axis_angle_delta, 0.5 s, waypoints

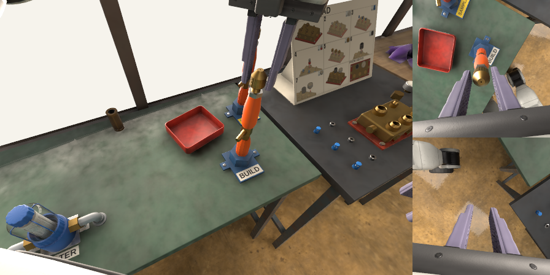R 319 -257 219, 0 0 -100, 99 -14 0, 30. L 493 -12 278, 0 0 -100, -31 -95 0, 37. Base. Head 12 50. Camera 145 16 502, 63 13 -77, 21 -98 0

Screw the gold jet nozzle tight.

right position: 0.0 0.0 0.0; rotation: 0.85 -0.39 -0.34 0.3
left position: 0.0 0.0 0.0; rotation: 0.00 0.00 1.00 62.8
base: 0.0 0.0 0.0
